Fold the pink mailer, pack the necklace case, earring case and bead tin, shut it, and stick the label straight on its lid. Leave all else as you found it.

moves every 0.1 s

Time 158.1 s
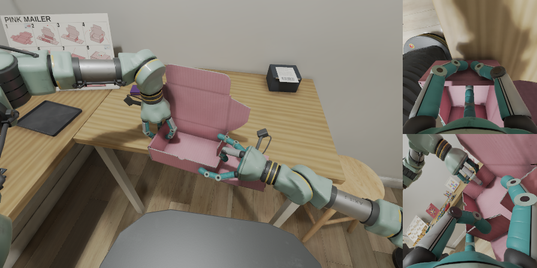C548 R510609340412503547511598514094t500527599i565530648m443534649e620601273 L468621365500600501482499598013t500509647i510495645m481488646e410546328 E508548

L501508498t500485491i485509491m517511491
L501508498i489506493
L502509498
L502511498
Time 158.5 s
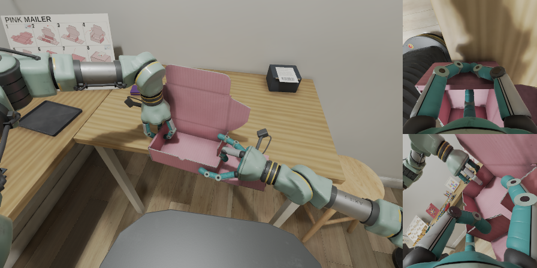C548 R510609340412503548511598514094t500527599i566530648m443534649e620601273 L468622366500600501482499598004t500506645i506497643m486491643e410547329 E508548

L502512498
hold
L502509498
hold
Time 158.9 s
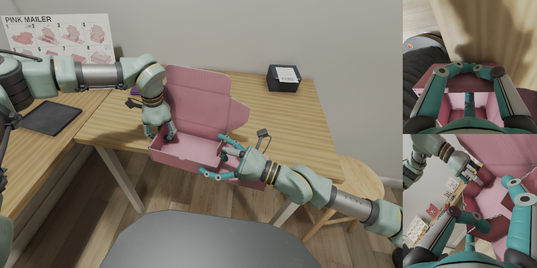C548 R510609340412503548511598514094t500527599i566530648m443534649e620601274 L468624366500600501482499598004t500506645i506497643m486491643e410548329 E508548

hold
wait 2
Rt500500498i497513497m495503500
Ri499515495
Rm495503500
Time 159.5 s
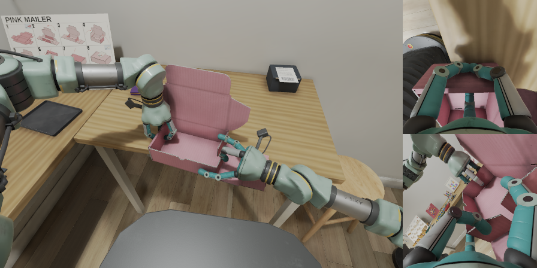C548 R510609340412503548511598514097t500527597i564530646m438536649e620601274 L468624366500600501482499598004t500506645i506497643m486491643e410548329 E508548

Ri501515495m496502499
Rt500500501i503516496m498501500
Ri504517497
Rt500500501i501515499
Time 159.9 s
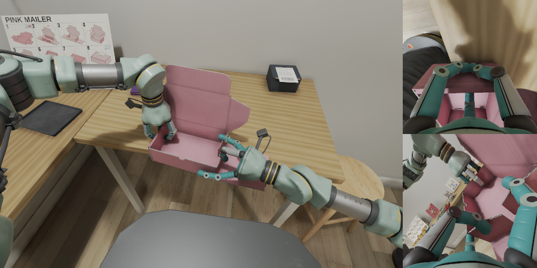C548 R510609340412503548511598514100t500527598i565531645m436538649e620601274 L468624366500600501482499598004t500506645i506497643m486491643e410548329 E508548

Rt500500501i498513500m501500500
Rt500501502i496513501
Ri496513501
hold
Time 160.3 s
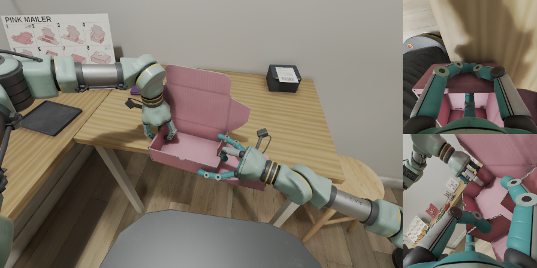C548 R510609340412503548511598514099t500528600i564530647m437538649e620601273 L468624366500600501482499598004t500506645i506497643m486491643e410548329 E508548

Rt500499498i499515499
Rt500499497i501515497
Ri502516496
Ri501515495 L502507497
Ri500515495
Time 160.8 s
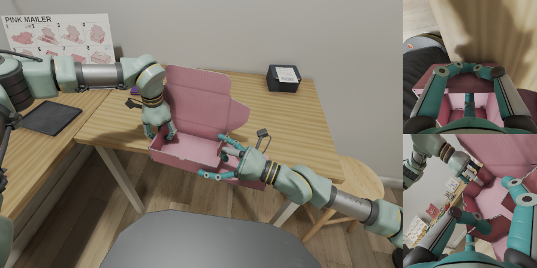C548 R510609340412503548511598514099t500527597i565530647m437538649e620601274 L468624366500600501482499598004t500506645i506497643m486491643e410548329 E508548

Ri501515495 L502508497
Rt500500501i502516496
Ri504517497
Rt500500501i500515499 L502508498
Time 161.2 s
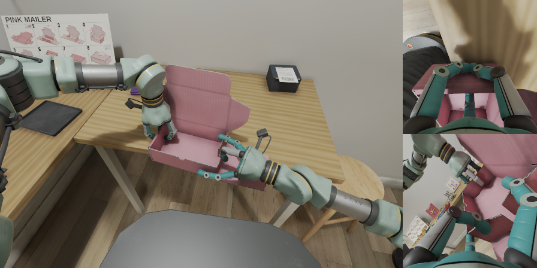C548 R510609340412503548511598514099t500527598i565531645m437538649e620601274 L468624366500600501482499598004t500506645i506497643m486491643e410548329 E508548

Rt500500502i497513501
Ri495512501
Rt500501502i496513501
Rt500501500i498514500
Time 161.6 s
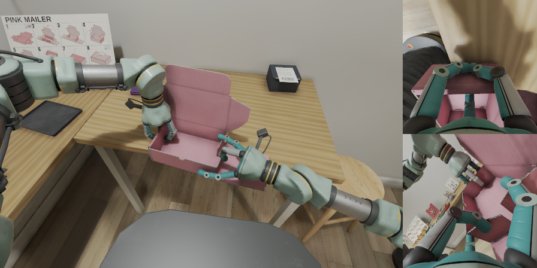C548 R510609340412503548511598514099t500528600i564530648m437538649e620601273 L468624366500600501482499598004t500506644i506497643m486491643e410548329 E508548

Rt500500498i500515499
Rt500499497i501516497
Ri502516495m497500497
Ri499515495
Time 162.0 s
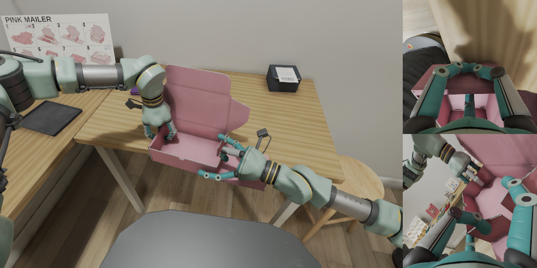C548 R510609340412503548511598514099t500527597i565531647m436537648e620601274 L468624366500600501482499598004t500506644i506497643m486491643e410548329 E508548

Rm499500498
Ri500515495m502499499
Rt500500501i502516496m502499500
Ri504517497
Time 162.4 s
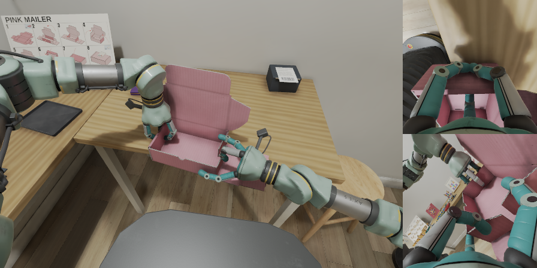C548 R510609340412503548511598514098t500527598i564530645m437537647e620601274 L468624366500600501482499598004t500506644i506497643m486491643e410548329 E508548

Ri500515499
Rt500500501i496513501
Rt500501502i494512502
Ri494512502
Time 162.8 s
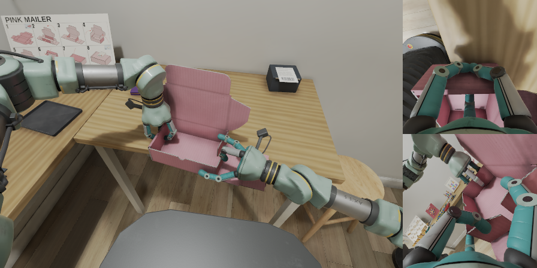C548 R510609340412503548511598514098t500528600i564530648m437537647e620601273 L468624366500600501482499598004t500506644i506497643m486491643e410548329 E508548

Ri497513500
Rt500499498i499515499
Rt500499497i501516496
Ri502516495
Ri499515495 Lt500487493i488507492m514509493
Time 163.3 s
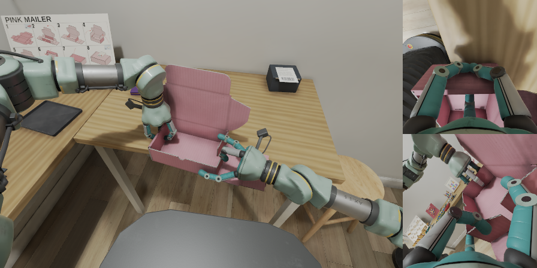C548 R510609340412503548511598514098t500527598i565530648m437537647e620601273 L468624366500600501482499598004t500506644i506497643m486491643e410548329 E508548

Ri501515495 Lt500479487i479512483m523514485
Ri502516495 Lt500478486i477513481m525515483
Rt500500501i504517496 Lt500478485m525515482
Ri502516498
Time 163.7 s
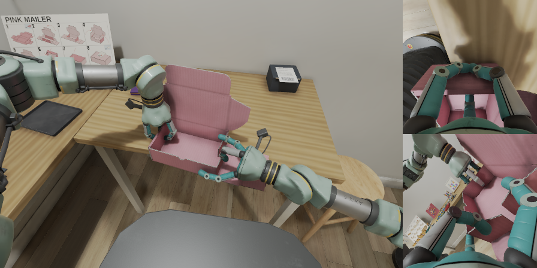C548 R510609340412503548511598514098t500527597i564531645m437537647e620601273 L468624366500600501482499598003t500505644i505497642m486491643e410548329 E508548

Rt500500501i498514500 L502507497
Rt500500501i495512501 L502509497
Rt500501502i494512502 L502510497
L502511497
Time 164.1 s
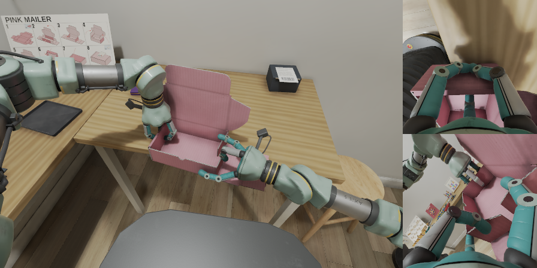C548 R510609340412503548511598514098t500527599i564530647m437537647e620601273 L468624366500600501482499598003t500505644i506497642m486491643e410549329 E508548

Ri497513500 L502512497
Rt500499498i499514499 L502513497
Rt500499497i500515497 L502514497
Ri501516496 L502515497
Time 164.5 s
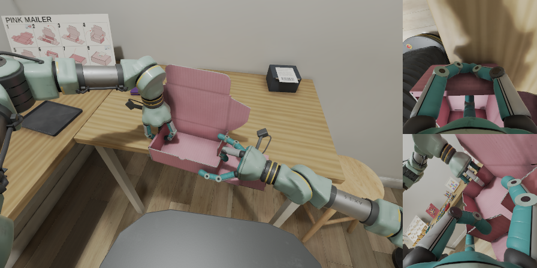C548 R510609340412503548511598514099t500527598i565531648m437537647e620601274 L468625366500600501482499598003t500504644i506497642m486491642e410549330 E508548

Ri500515495
Ri499514495
Ri500514495
Rt500500501i501515497
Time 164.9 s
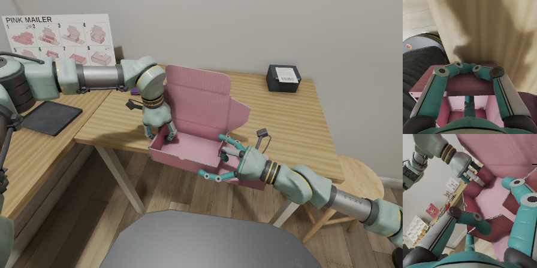C548 R510609341412503548511598514098t500527597i565531644m437537647e620601274 L468625367500600501482499598002t500504644i506497642m487491642e410549330 E508548

Ri501515499
Rt500500501i496513501
Rt500500501i493511502
Rt500501502i492511502
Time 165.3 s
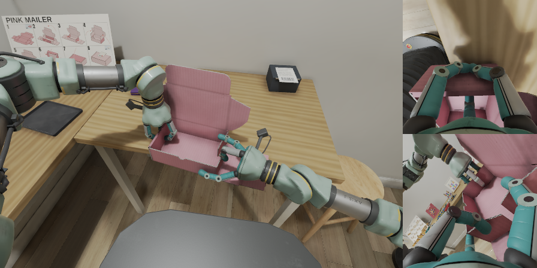C548 R510609341412503548511598514098t500527599i564530647m437537647e620601274 L468625367500600501482499598002t500504644i506497642m487491642e410549330 E508548

Ri493511502
Ri496513501
Rt500499498i498514499
Rt500499497i500515497
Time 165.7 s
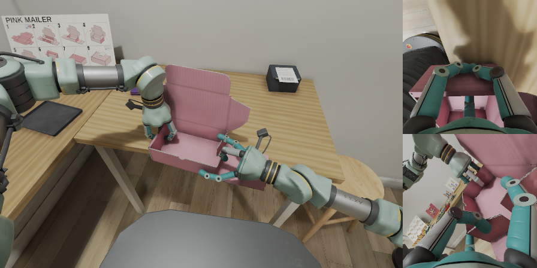C548 R510609341412503548511598514099t500528600i564530649m437537647e620601274 L468625366500600501482499598002t500504644i506497642m487491642e410549330 E508548

Ri500515495m503498500
hold
Ri499514495
Ri501515495
